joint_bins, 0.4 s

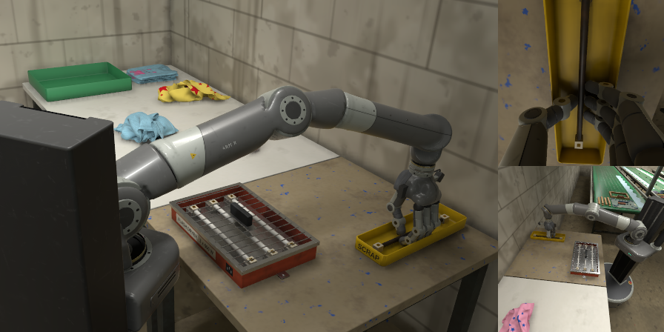R joints 34 69 -29 42 5 87 46, 605 -526 28, 2 1 -100, -59 -80 -2, 10, tips 0 -18 175, 30 16 178, 0 16 178, -30 16 177. Torso joints 714. Base. Camera -610 -473 751, 86 27 -44, 33 -94 5

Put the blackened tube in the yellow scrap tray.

128 124 127 126 124 136 126 23 128 127 128 128 129 128 128 128 128 128 128 128 128 128 128 128
